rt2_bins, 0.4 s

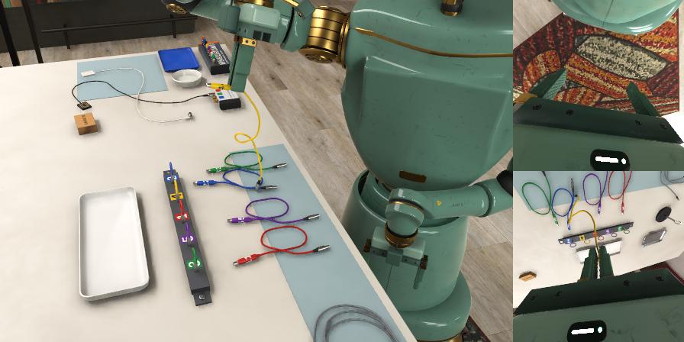R 503 -283 1030, 38 -7 -92, 66 72 22, 6. L 285 5 493, 0 0 -100, 0 100 0, 110. Camera 1157 27 1379, -75 -32 -58, -39 92 0

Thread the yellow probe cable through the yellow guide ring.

0 143 109 57 130 162 115 254 128 128 128 128 128 128 0
